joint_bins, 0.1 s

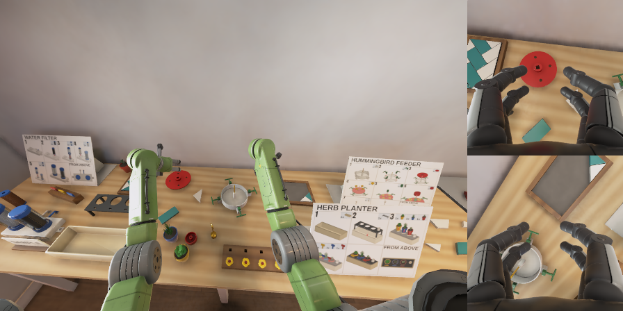R joints -9 6 67 45 115 130 -77, 619 -193 185, 26 -27 -93, -83 -55 -8, 46, tips 18 -31 147, 18 30 147, -18 33 146, -18 -33 146. L joints 12 2 66 49 36 -92 107, 699 288 208, 65 -1 -76, -1 -100 1, 54, tips 18 35 147, 18 -35 147, -18 -34 147, -18 35 147. Torso joints 786. Base. Camera 119 -3 762, 76 -4 -65, -5 -100 0

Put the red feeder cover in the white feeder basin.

132 110 144 142 134 124 103 93 128 128 128 128 128 128 128 128 128 128 128 128 129 145 111 115 127 143 115 109 128 128 128 128 128 128 128 128 128 128 128 128 128 128 128 128
